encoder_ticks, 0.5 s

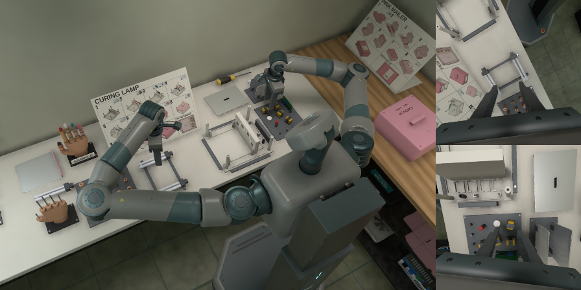R joints 78 45 -74 110 -95 100 -15, 568 -235 82, -1 0 -100, 98 -19 -1, 50. L joints 105 68 -89 126 -77 98 -52, 459 360 187, 0 0 -100, -94 35 0, 60. Torso joints 628. Base. Camera -354 589 1464, 49 -30 -82, -47 -88 4
2936,2558,1210,3305,967,3191,1878,50,3241,2824,1030,3478,1168,3165,1454,60,628,0,0,2048

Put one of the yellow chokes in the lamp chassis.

2931,2546,1207,3295,953,3184,1902,50,3241,2824,1030,3478,1168,3165,1453,60,628,0,0,2048
